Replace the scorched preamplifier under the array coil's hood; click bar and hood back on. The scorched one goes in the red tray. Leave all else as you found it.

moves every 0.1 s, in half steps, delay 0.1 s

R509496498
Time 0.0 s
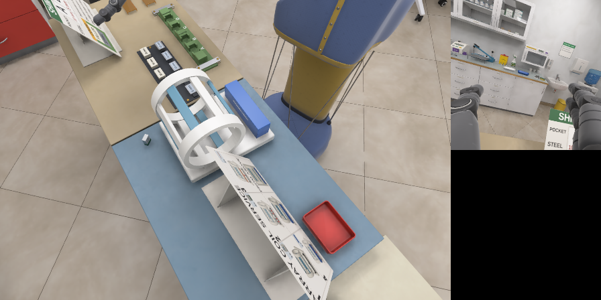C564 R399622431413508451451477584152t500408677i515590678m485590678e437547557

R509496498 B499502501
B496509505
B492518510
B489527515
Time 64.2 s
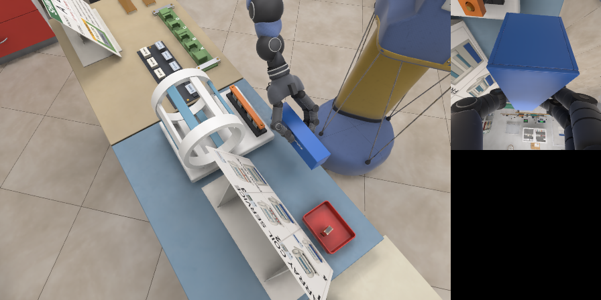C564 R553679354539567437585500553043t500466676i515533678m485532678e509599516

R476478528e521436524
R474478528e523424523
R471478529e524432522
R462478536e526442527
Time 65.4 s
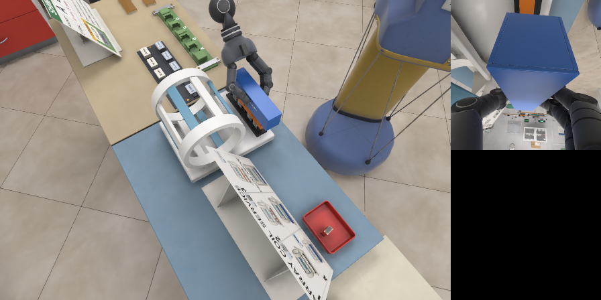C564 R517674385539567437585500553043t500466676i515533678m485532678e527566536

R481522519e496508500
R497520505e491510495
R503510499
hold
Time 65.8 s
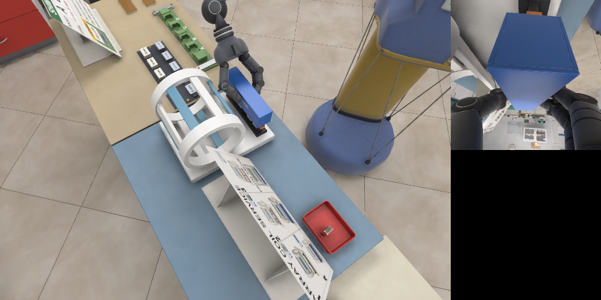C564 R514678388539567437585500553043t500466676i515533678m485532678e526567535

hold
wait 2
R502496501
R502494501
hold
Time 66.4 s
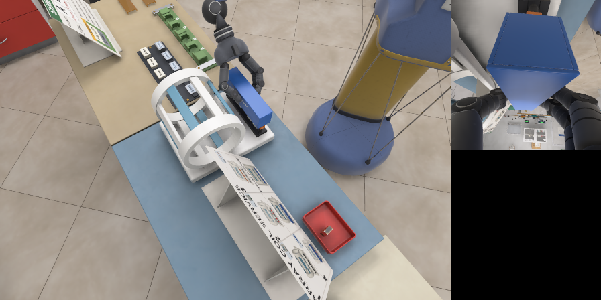C564 R514678388539567437585500553043t500466676i515533678m485532678e526566535

hold
hold
R505506499497502501500
R507518500
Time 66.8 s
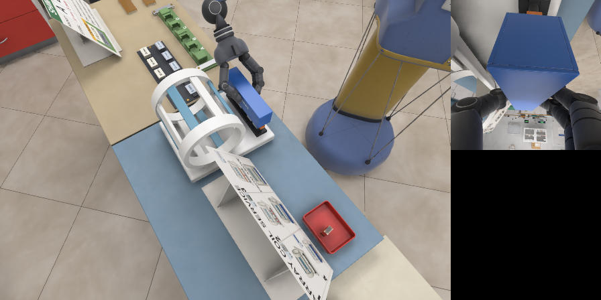C564 R514679388538567436585501552043t500466676i515533678m485532678e526567535

R506532501
R504538500
R503540499
R502536501
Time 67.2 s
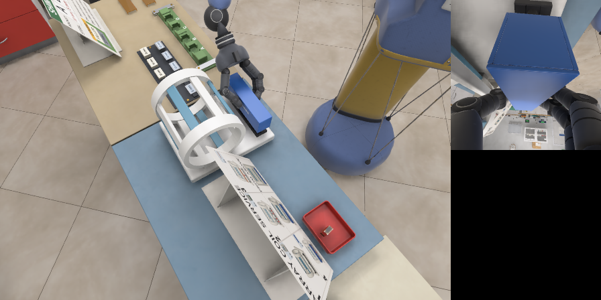C564 R515686387538566436585501552043t500466676i515533678m485532678e524570534

R501526503
R503516502
R503512502
R502510501
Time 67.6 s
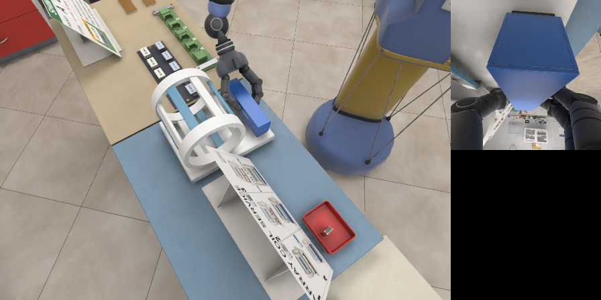C564 R515692388538567436585501552043t500466676i515532677m485532678e522574533

R502504501
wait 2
R503496499
hold
R502500501
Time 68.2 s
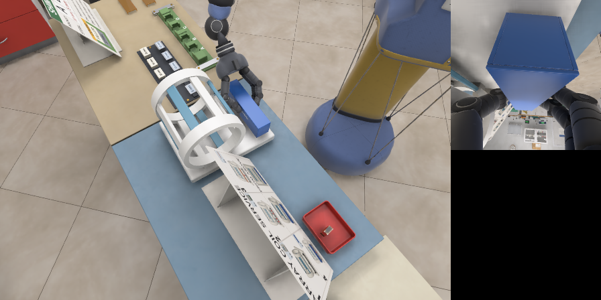C564 R515693387538567436585501552043t500466676i515532677m485532677e521575533

R502508501
R502514501
R502516501
R502520501
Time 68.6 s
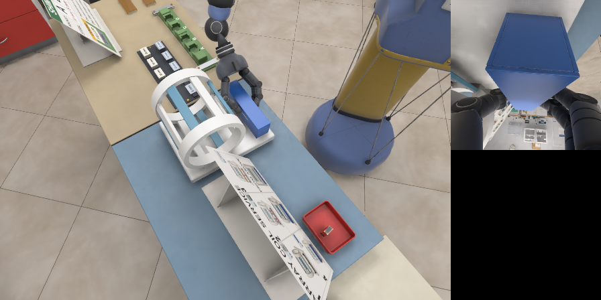C564 R515694387538566436585501552043t500466676i515533677m485532677e521576532

R502522501
R503516499
R503508499
R503500499
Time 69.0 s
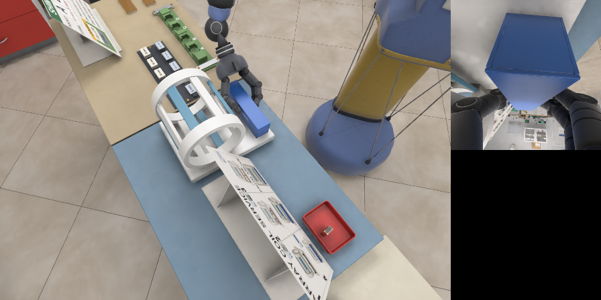C564 R515694388538566436585501552043t500466676i515533677m485532677e521576532

R503492499
R504490500
R504490500
hold
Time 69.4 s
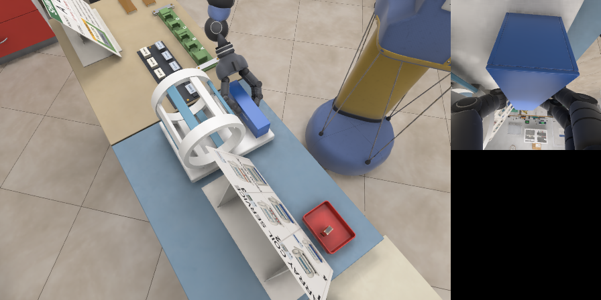C564 R515694388538567436585501552043t500466676i515533678m485532677e521575532

hold
R503494499499500502500t500515496i500488497m500488497
R503496499t500501500i500500501m500500501
Rt500499500i500501500m500501500
Rt500498500i500502500m500503500
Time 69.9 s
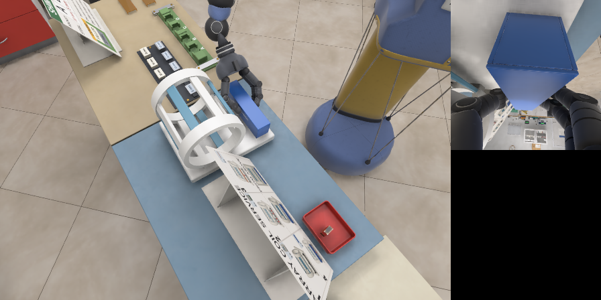C564 R515694388538567436585501552047t500464676i515534678m485534678e521575532

R503498499t500497499i500503499m500503499
Rt500492500i500508500m500508500
Rt500492500i500508500m500508500
hold
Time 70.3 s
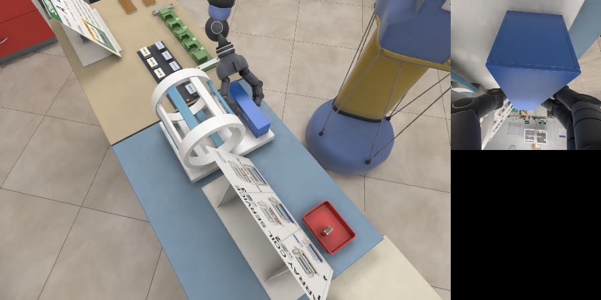C564 R515694387538567436585501552057t500459676i515539678m485539678e521575532

hold
hold
R503482502
R503466502
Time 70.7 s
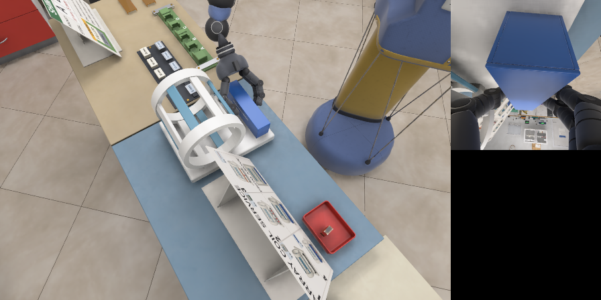C564 R515694387538567436585501552065t500455676i515543678m485543678e521575532

R505448503
R507438509
R509432528
R513432548499500502500
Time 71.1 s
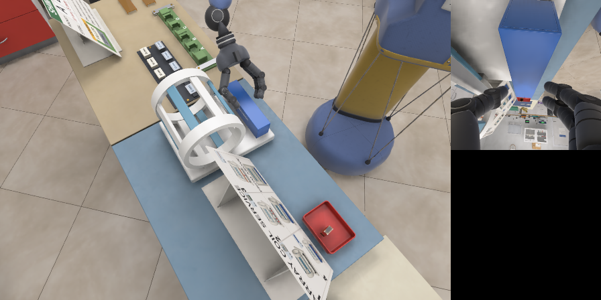C564 R515683389538567436586502552065t500455676i515543678m485543678e525570535

R514430562
R517430566
R513436559e552452538
R515446549e545462529
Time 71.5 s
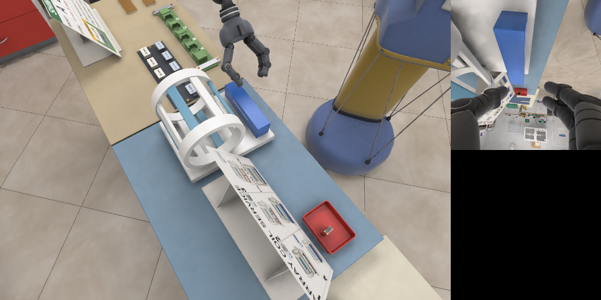C564 R518668403536567435586503551065t500455676i515543678m485543678e540554547

R512460535501498498500
R510472522
R507484511
hold
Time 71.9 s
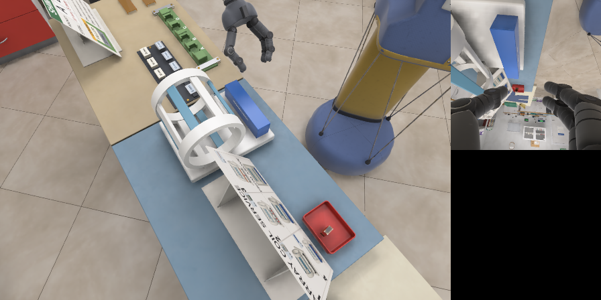C564 R520662408537567436586502552065t500455676i515543678m485543678e545550550

hold
hold
hold
hold
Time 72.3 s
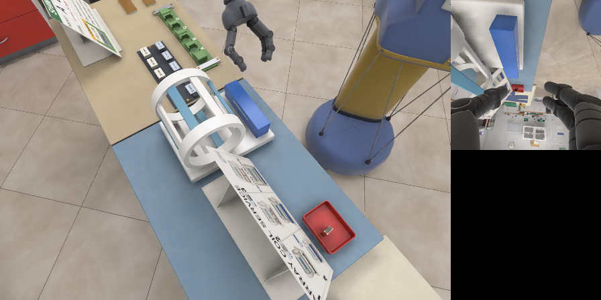C564 R520662408538567436585502552065t500455676i515543678m485543678e545549551

hold
hold
hold
hold
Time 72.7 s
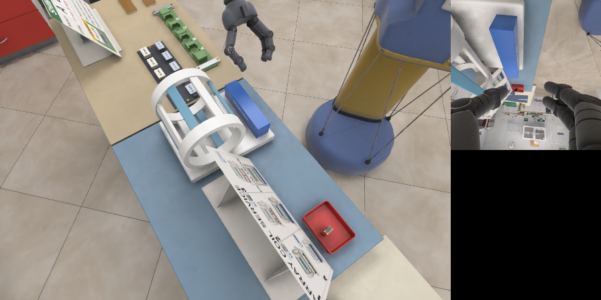C564 R520662408538567436585502552065t500455676i515543678m485543678e545549551

hold
hold
hold
hold
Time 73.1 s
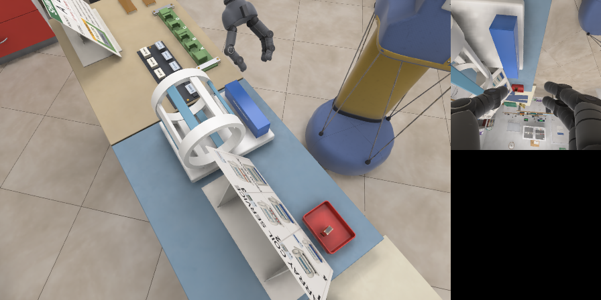C564 R520662408538567436585502552065t500455676i515543678m485543678e545549551

done
